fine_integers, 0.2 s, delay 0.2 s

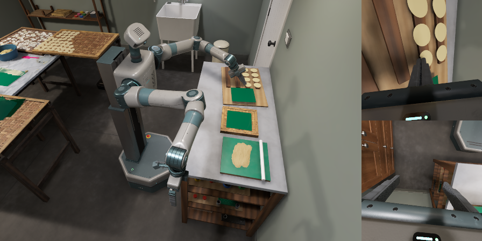R 496 -636 1050, 0 0 -100, 0 100 0, 128. L 756 476 898, 59 10 -80, 79 13 60, 2. Base. Camera 637 -1054 1971, -19 66 -72, 96 26 -1
49562,-63580,104958,0,-31383,13,12800,75619,47596,89816,17103,20249,6745,184,0,0,0

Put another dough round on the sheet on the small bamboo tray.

49581,-63582,104946,0,-31393,5,12800,75628,47485,91226,17101,20249,6752,386,-4,0,3
